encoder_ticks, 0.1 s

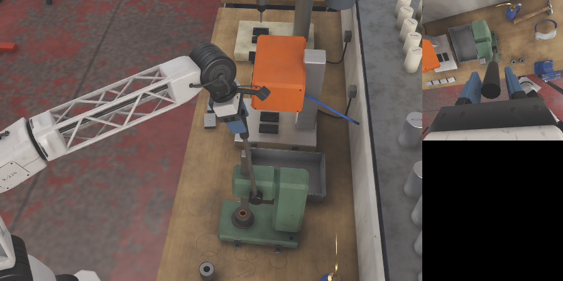R joints 11 -11 8 88 -11 78 35, 642 -161 618, 24 -24 -94, -71 -70 0, 46. Camera 115 -809 1502, 37 55 -75, 80 -60 -5
2177,1927,2137,3051,1920,2935,2446,46

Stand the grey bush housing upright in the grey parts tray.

2146,1889,2143,3089,1908,2931,2479,86
